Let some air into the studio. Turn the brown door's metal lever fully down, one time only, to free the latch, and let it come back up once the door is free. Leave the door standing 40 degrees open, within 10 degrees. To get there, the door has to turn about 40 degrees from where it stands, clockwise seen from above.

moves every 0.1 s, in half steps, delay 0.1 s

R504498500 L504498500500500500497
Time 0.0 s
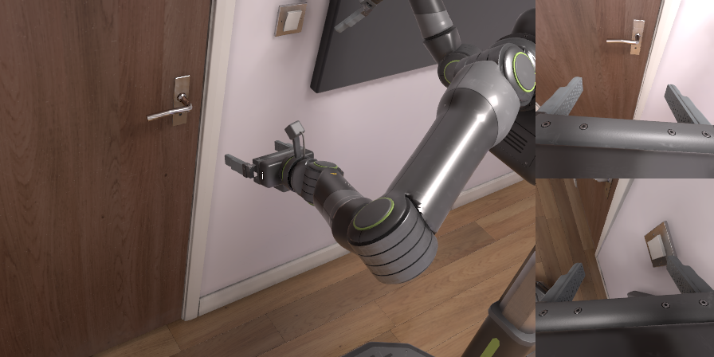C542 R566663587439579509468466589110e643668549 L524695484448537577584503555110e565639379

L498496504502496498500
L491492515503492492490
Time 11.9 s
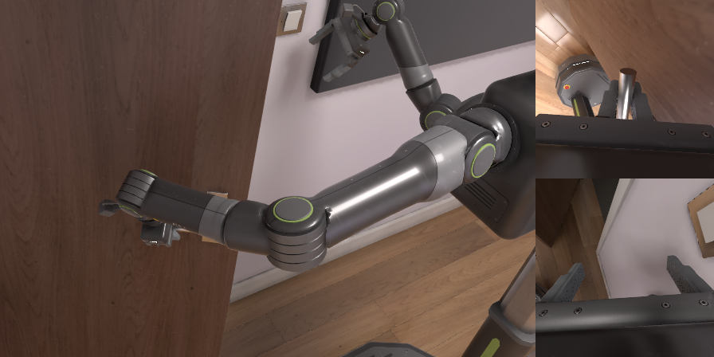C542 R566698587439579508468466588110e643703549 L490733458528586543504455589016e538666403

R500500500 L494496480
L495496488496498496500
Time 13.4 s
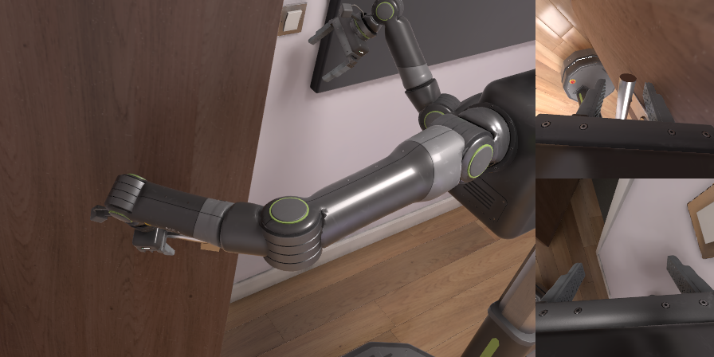C542 R566698587439579508468466589110e643703549 L489732454532586540504456590050e538667404

L487444471498496498500
L482422455495488494500
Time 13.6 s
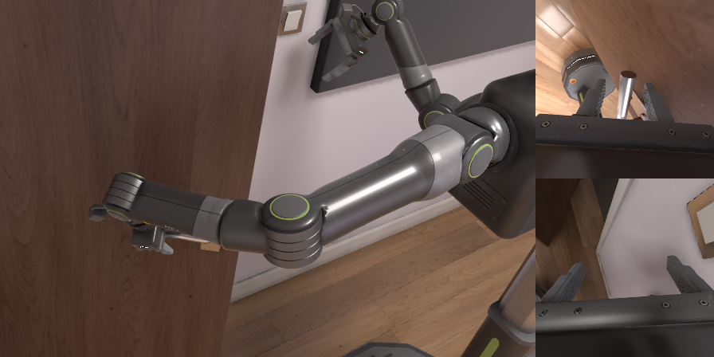C542 R565698587439579508468466589110e643703549 L487728452532586540504456590050e537662404

L481410446493480493500
L483406443493478491500
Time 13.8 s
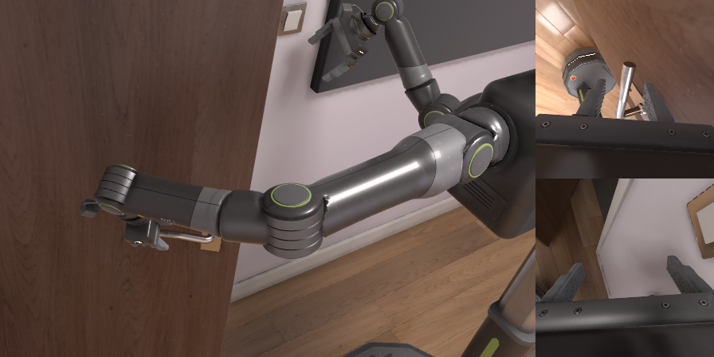C542 R565698587439579508468466589110e643703549 L485722448532586540500458591050e537659404

L487418449493482491500
L492438459495488494500
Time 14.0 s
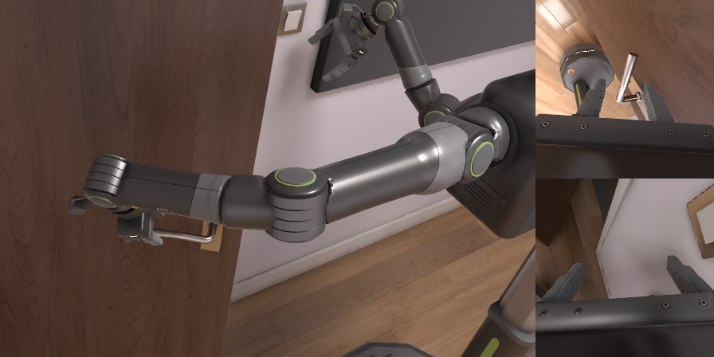C542 R566698587439579508468466589110e643703549 L481709441531586541488461591050e536649405

L500462474
L507482487
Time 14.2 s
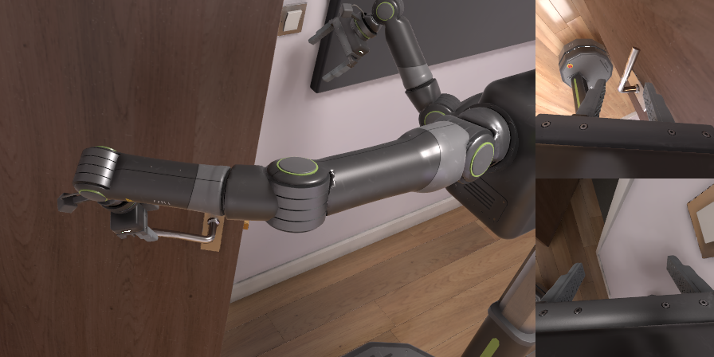C542 R566698587439579508468466589110e643703549 L480704437531586541484463591050e536647406

hold
hold
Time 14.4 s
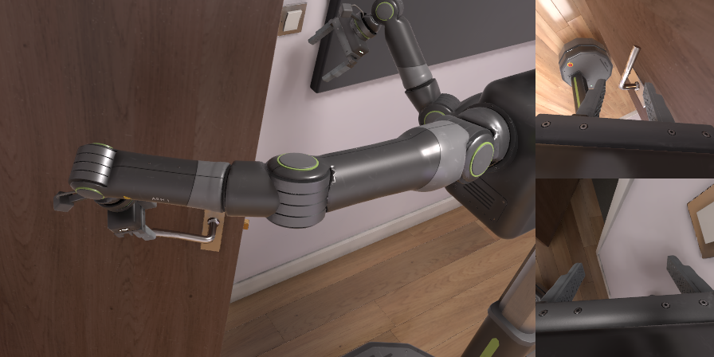C542 R565698587439579508468466589110e643703549 L480703436531586541484463591050e536647406

hold
hold
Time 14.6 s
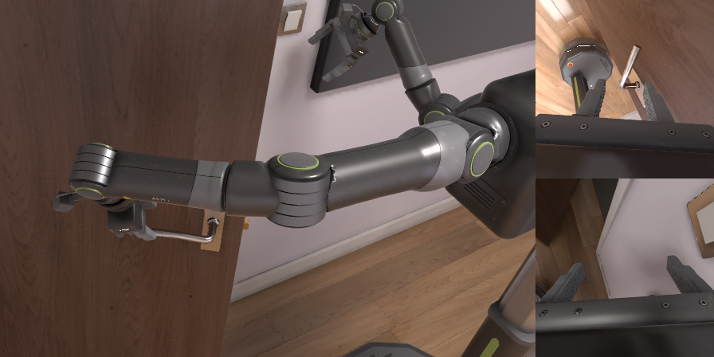C542 R566698587439579508468466589110e643703549 L480703436532586540485463591050e536647406

hold
hold
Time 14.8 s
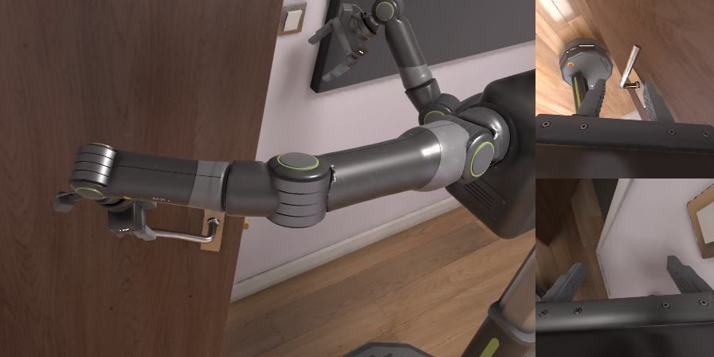C542 R566698587439579509468466589110e643703549 L480703436532586540485463591050e536647406

hold
hold
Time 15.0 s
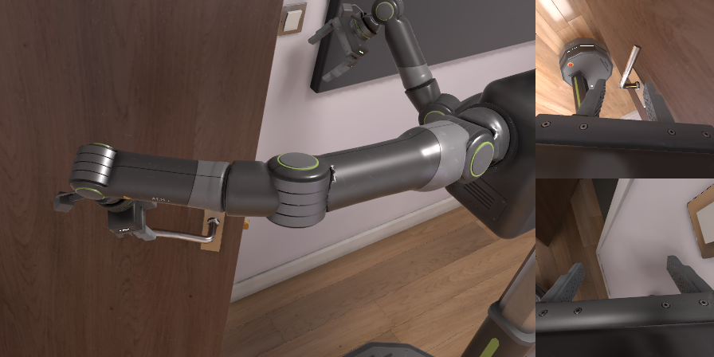C542 R565698587439579509468466589110e643703549 L480703436532586540485463591050e536647406

hold
hold
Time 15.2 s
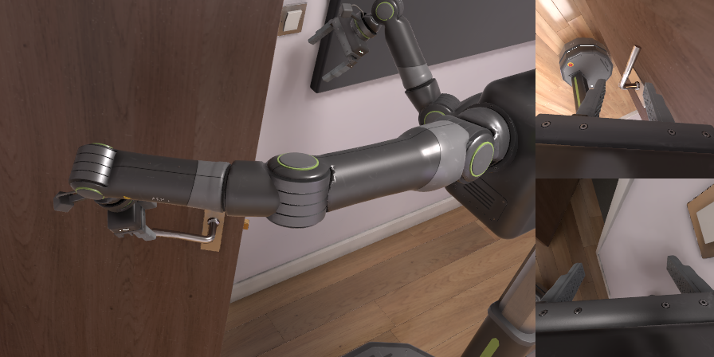C542 R565698587439579509468466589110e643703549 L480703436532586540485463591050e536647406

done
